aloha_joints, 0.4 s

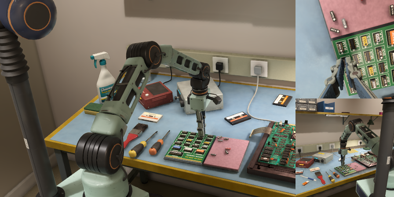R joints -15 58 -15 69 15 56 72, 647 72 862, -1 0 -100, -96 -27 1, 7. Torso joints 377. Base. Camera -585 -769 1815, 65 60 -46, 63 -77 -10
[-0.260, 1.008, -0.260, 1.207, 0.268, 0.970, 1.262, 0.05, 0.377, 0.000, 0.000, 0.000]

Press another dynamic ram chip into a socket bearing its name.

[-0.260, 1.008, -0.261, 1.202, 0.268, 0.976, 1.262, 0.16, 0.378, 0.000, 0.000, 0.000]
